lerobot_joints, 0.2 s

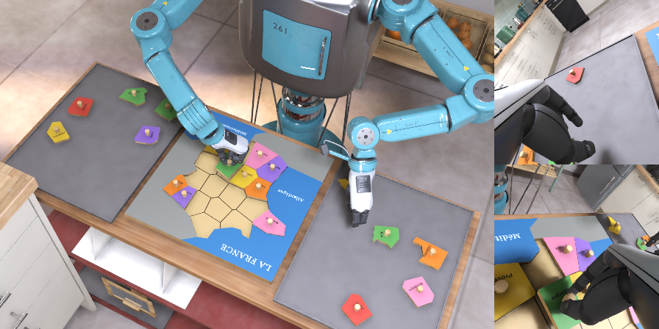R joints 84 19 -89 77 104 -69 -64, 479 -27 56, 4 -12 -99, -43 89 -13, 2, tips 15 33 125, 16 56 126, 6 45 63. L joints 79 62 -87 118 36 -82 95, 503 326 77, 1 0 -100, -84 -54 -1, 14, tips 15 -26 124, 15 -67 126, 7 -44 74. Torso joints 263. Base. Camera 1258 395 1281, -52 -25 -81, -45 90 1
{"right_j1.pos": 83.8, "right_j2.pos": 18.7, "right_j3.pos": -88.7, "right_j4.pos": 76.6, "right_j5.pos": 103.6, "right_j6.pos": -69.0, "right_j7.pos": -63.5, "right_grip.pos": 3, "right_thumb_x.pos": 15.4, "right_thumb_y.pos": 33.1, "right_thumb_z.pos": 124.5, "right_index_x.pos": 15.8, "right_index_y.pos": 56.4, "right_index_z.pos": 126.3, "right_middle_x.pos": 6.5, "right_middle_y.pos": 44.7, "right_middle_z.pos": 62.6, "left_j1.pos": 78.5, "left_j2.pos": 62.5, "left_j3.pos": -87.2, "left_j4.pos": 118.1, "left_j5.pos": 36.2, "left_j6.pos": -82.3, "left_j7.pos": 95.4, "left_grip.pos": 15, "left_thumb_x.pos": 14.9, "left_thumb_y.pos": -26.2, "left_thumb_z.pos": 124.5, "left_index_x.pos": 15.4, "left_index_y.pos": -67.3, "left_index_z.pos": 125.5, "left_middle_x.pos": 6.6, "left_middle_y.pos": -43.7, "left_middle_z.pos": 73.7, "t1.pos": 263.3, "forward.pos": 0.0, "left.pos": 0.0, "turn_left.pos": 0.0}

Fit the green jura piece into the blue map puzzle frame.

{"right_j1.pos": 83.6, "right_j2.pos": 18.9, "right_j3.pos": -88.9, "right_j4.pos": 76.7, "right_j5.pos": 103.3, "right_j6.pos": -68.6, "right_j7.pos": -63.8, "right_grip.pos": 0, "right_thumb_x.pos": 16.9, "right_thumb_y.pos": 42.7, "right_thumb_z.pos": 121.7, "right_index_x.pos": 17.0, "right_index_y.pos": 46.3, "right_index_z.pos": 123.1, "right_middle_x.pos": 6.5, "right_middle_y.pos": 44.7, "right_middle_z.pos": 62.4, "left_j1.pos": 76.6, "left_j2.pos": 68.7, "left_j3.pos": -86.0, "left_j4.pos": 117.2, "left_j5.pos": 36.9, "left_j6.pos": -82.3, "left_j7.pos": 98.1, "left_grip.pos": 15, "left_thumb_x.pos": 15.1, "left_thumb_y.pos": -25.6, "left_thumb_z.pos": 124.5, "left_index_x.pos": 14.5, "left_index_y.pos": -67.4, "left_index_z.pos": 125.4, "left_middle_x.pos": 6.5, "left_middle_y.pos": -43.8, "left_middle_z.pos": 73.9, "t1.pos": 265.3, "forward.pos": 0.0, "left.pos": 0.0, "turn_left.pos": 0.0}
